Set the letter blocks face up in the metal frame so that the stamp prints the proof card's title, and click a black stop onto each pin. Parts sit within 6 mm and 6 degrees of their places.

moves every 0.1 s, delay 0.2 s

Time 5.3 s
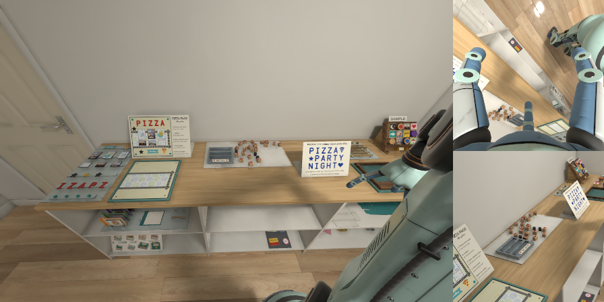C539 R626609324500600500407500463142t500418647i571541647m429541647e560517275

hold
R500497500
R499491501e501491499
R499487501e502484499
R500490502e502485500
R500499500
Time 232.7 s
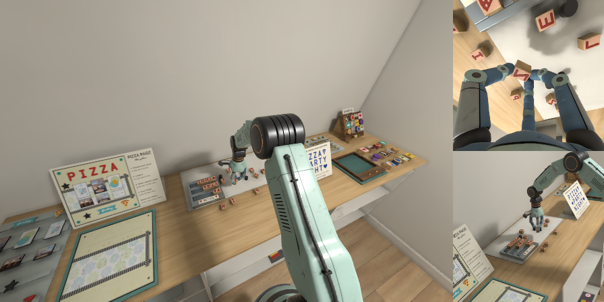C539 R511667395500600501539499592020t500466645i508505645m492505647e527552328

R447500481500464501500
R452501482500467501500
R458501485500472501500
R469502489500479500500
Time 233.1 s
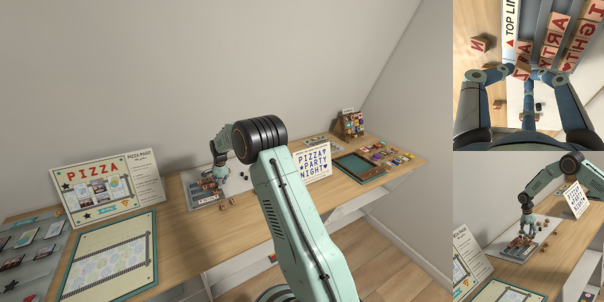C539 R489667387500600500487500599020t500466645i508505645m492505647e516553324

R480502493500486500500
R491501497
R497500499499498501500
R500500500
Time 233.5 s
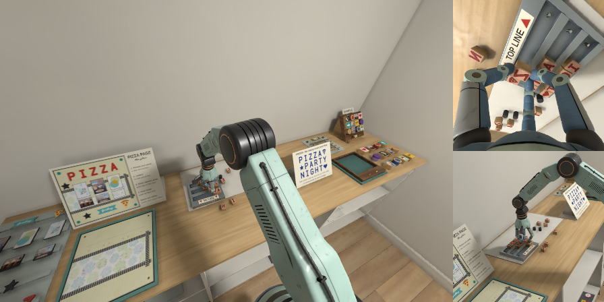C539 R479668384500600500465500594020t500466645i508505645m492505647e512554322

hold
hold
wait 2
R500501500502501498500
R500503500504502496500
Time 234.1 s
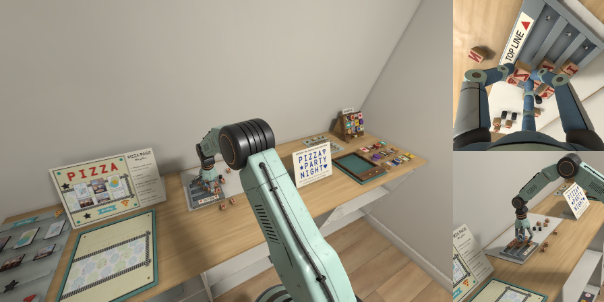C539 R479668384500600500465500594020t500466645i508505645m492505647e512554323

R500504499505502496500
R500505499
R500505500
R500505500
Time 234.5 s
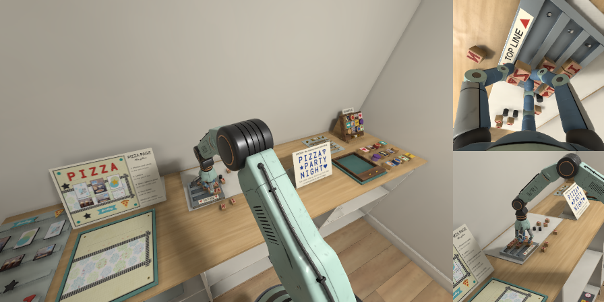C539 R479669384504600505467497594020t500466645i508505645m492505647e510554322

R500505500
R500505500
R500505500
R500504500
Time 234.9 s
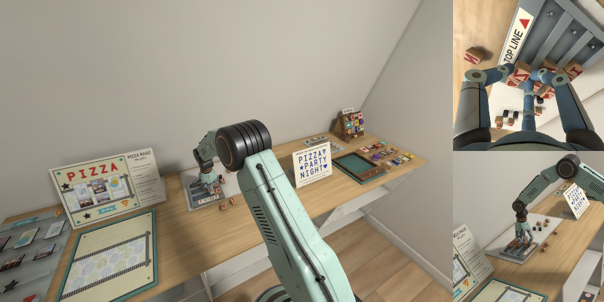C539 R479672384504600505467497594020t500466645i508505645m492505647e510555322

R500505500
R500505500
R500504500
R501504501
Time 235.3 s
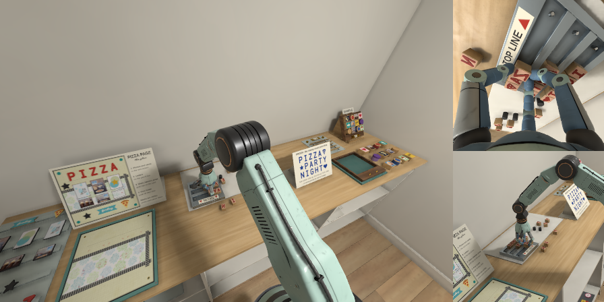C539 R479674384504600505467497594020t500466645i508505645m492505647e509556323

R502504501
hold
R501501500
hold
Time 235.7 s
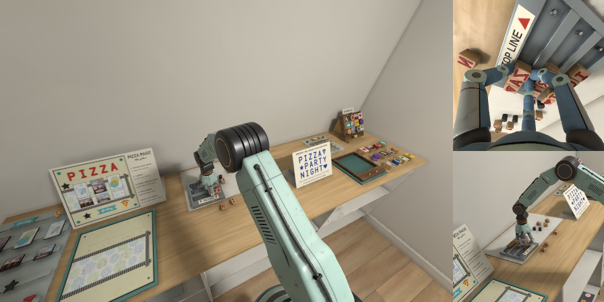C539 R479675384504600505467497594020t500466645i508505645m492505647e509557324

hold
hold
Rt500488500i506503500m494503500
Rt500482499i509505499m491505499
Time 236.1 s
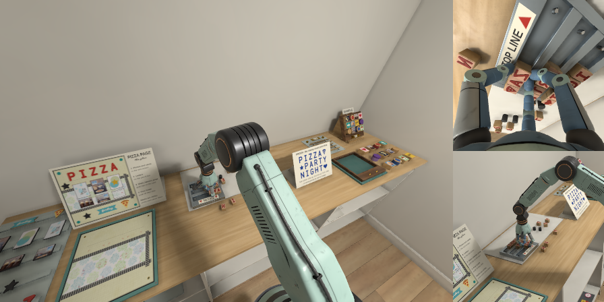C539 R480676384504600505467497594020t500466645i508505645m492505647e509557324

Rt500478498
Rt500496500i504504501m497502501
Rt500507501i501502502m502499501
Rt500511502i496501503m504498501
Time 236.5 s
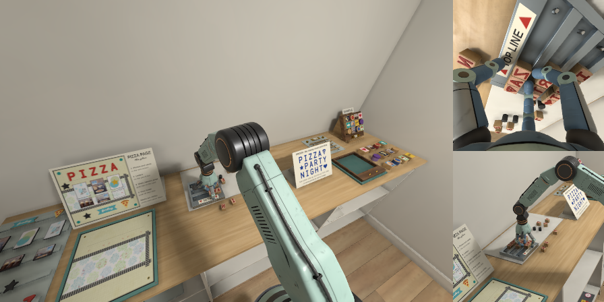C539 R480675384504600505467497594043t500446644i515508644m485510646e509557324

Rt500507501i491499501m504498500
Ri489499500
Ri491499499
Ri496499499
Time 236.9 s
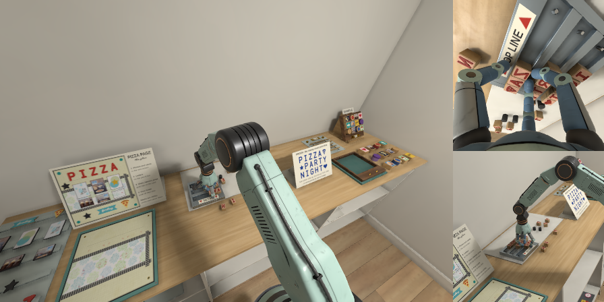C539 R480675384504600505467497594030t500457646i510507646m488508647e509557324

Ri504500500
Ri507500501
Rt500499500
R500498500i504500501
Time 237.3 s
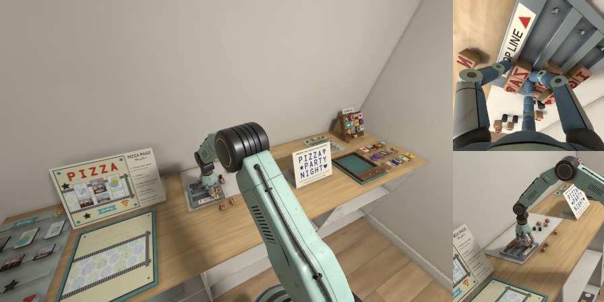C539 R480676384504600505467497594028t500458646i507506646m489507647e509557324

R500492500
R503487497500501500500
R513489487499504501500m499500500
R524494476498507502500
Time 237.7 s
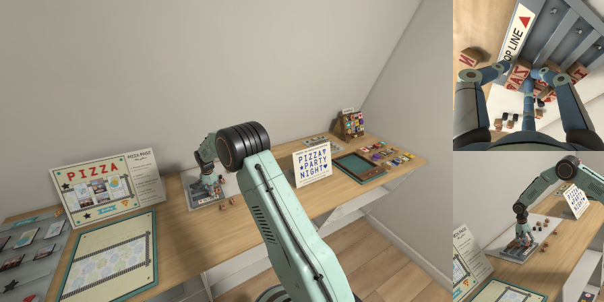C539 R480672384504600505467497595030t500457646i511506646m489507647e510555322

R532499468498509503500
R534503466497510502500
R527509473497508501500
R517511484498505501500
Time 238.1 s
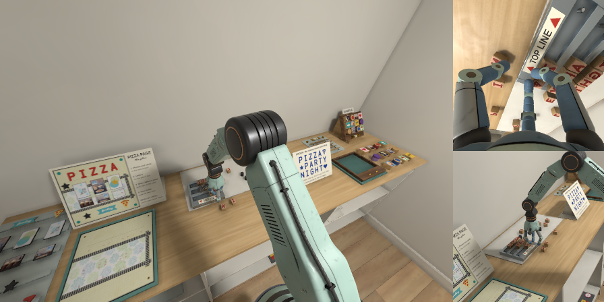C539 R492672371501600502480498598031t500457646i512507647m488507647e517545318

R508508492
hold
hold
R500500500
